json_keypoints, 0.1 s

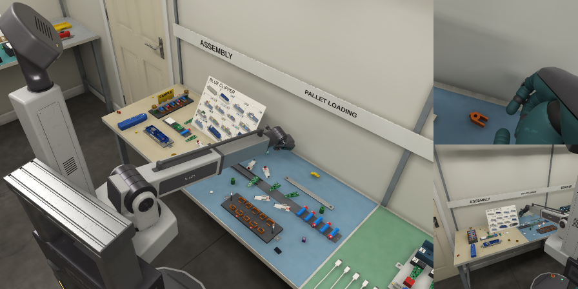R 871 -157 868, 13 34 -93, 93 -38 -1, 6, tips 17 30 104, 18 66 105, 7 36 87, -9 31 79, -18 32 70. Base. Camera -443 -714 2065, 62 45 -65, 59 -81 -1
{"arm": {"points": [855.5, -198.1, 979.8, 859.4, -152.1, 868.2, 883.5, -161.9, 868.1], "thumb": [17.2, 29.9, 104.1], "index": [18.0, 65.7, 105.0], "middle": [6.7, 36.0, 86.9], "ring": [-8.7, 31.2, 78.8], "little": [-18.2, 31.8, 70.4]}, "base": [0.0, 0.0, 0.000]}

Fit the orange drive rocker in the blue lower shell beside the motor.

{"arm": {"points": [861.1, -195.2, 975.2, 865.9, -149.2, 863.7, 889.8, -159.0, 863.7], "thumb": [17.2, 29.8, 104.2], "index": [17.7, 65.8, 104.5], "middle": [6.7, 36.0, 87.0], "ring": [-9.5, 31.3, 78.2], "little": [-17.6, 32.3, 70.6]}}
